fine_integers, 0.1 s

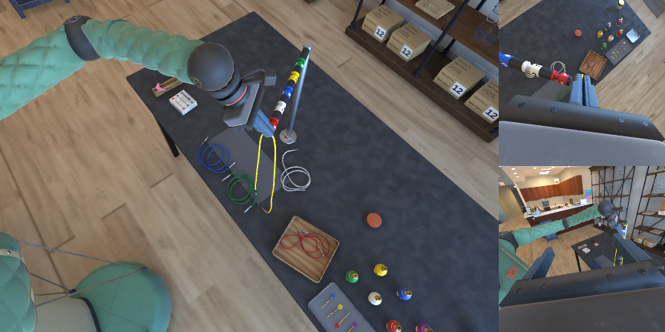R 449 -343 726, 38 92 -7, 92 -38 10, 110. L 847 -54 524, 40 -42 -81, -72 -69 0, 2. Camera 613 -362 1118, 23 38 -90, 86 -51 0
44868,-34255,72620,-15226,-11258,-15149,11000,84696,-5414,52393,25554,-10949,8198,244

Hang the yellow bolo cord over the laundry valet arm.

44813,-34276,72631,-15221,-11272,-15157,11000,86866,-3816,52475,25561,-10938,8216,332
